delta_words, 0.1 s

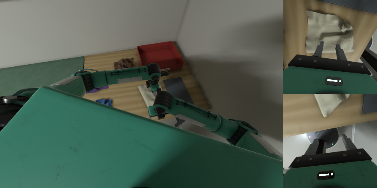R 94 648 197, 0 100 1, 98 0 20, 79. L 84 690 394, 8 100 1, 21 0 -98, 40. Base. Head 18 62. Camera 779, 0 88 47, 100 0 0

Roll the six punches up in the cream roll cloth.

R right 6 down 4 away 11 tipaway 1 close 6 L right 6 down 1 away 9 tipleft 1 E499500
